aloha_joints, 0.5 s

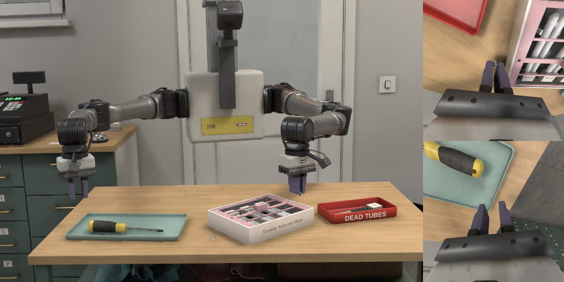R joints 91 46 -89 47 -91 91 -15, 647 -508 100, 0 0 -100, 27 -96 0, 23. L joints 84 17 -81 63 -99 94 65, 657 109 71, 0 0 -100, 34 -94 0, 8. Torso joints 253. Base. Camera 2008 -307 496, -97 12 -19, 13 99 -3
[1.462, 0.304, -1.405, 1.104, -1.723, 1.639, 1.136, 0.09, 1.583, 0.809, -1.551, 0.828, -1.583, 1.595, -0.257, 0.24, 0.253, 0.000, 0.000, 0.000]

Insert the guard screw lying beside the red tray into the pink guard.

[1.488, 0.145, -1.411, 0.878, -1.726, 1.630, 1.070, 0.07, 1.583, 0.808, -1.551, 0.826, -1.583, 1.595, -0.258, 0.24, 0.253, 0.000, 0.000, 0.000]
